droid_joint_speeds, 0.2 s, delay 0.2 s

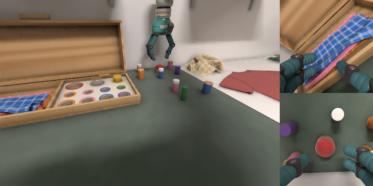R joints 92 51 -55 45 77 -91 -71, 658 -348 81, 0 -1 -100, 11 99 -1, 51, tips 0 -35 146, 12 33 147, -12 34 147. L joints 15 3 8 139 11 -69 39, 485 243 84, 88 -10 -47, -41 -66 -63, 29, tips 0 24 145, 12 -23 147, -12 -23 147. Torso joints 415. Base. Head -24 30. Camera 183 -37 210, 79 -35 -50, -41 -91 0

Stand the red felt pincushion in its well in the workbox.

[-0.03, -0.04, 0.00, -0.08, -0.02, 0.06, -0.05, 0.59, 0.000, 0.000, 0.000, 0.000, 0.000, 0.000, 0.000, 0.000, 0.000, 0.00, 0.00, 0.00, 0.00, 0.00, 0.00, 0.00, 0.76, 0.000, 0.000, 0.000, 0.000, 0.000, 0.000, 0.000, 0.000, 0.000, 0.000, 0.000, 0.000, 0.00, 0.00, 0.00]
